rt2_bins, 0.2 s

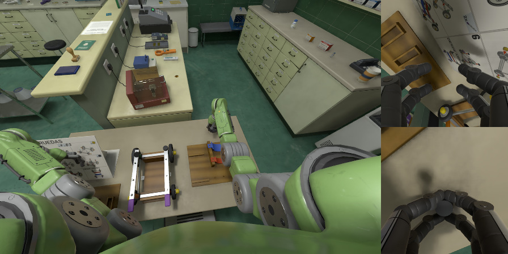R 579 -242 9, 0 0 -100, 51 86 0, 0, tips 19 -6 146, 18 6 146, -18 6 145, -18 -6 145. L 355 523 168, -8 -13 -99, 84 -54 0, 38, tips 18 27 146, 18 -27 146, -18 -27 146, -18 27 147. Base. Head -8 56. Camera 104 -9 792, 55 -8 -83, -14 -99 0

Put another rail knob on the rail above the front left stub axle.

0 128 129 137 128 128 130 255 128 128 128 128 128 128 128 128 128 128 128 128 128 128 128 128 128 128 176 128 128 128 128 128 128 128 128 128 128 128 128 128 128 128 128 128
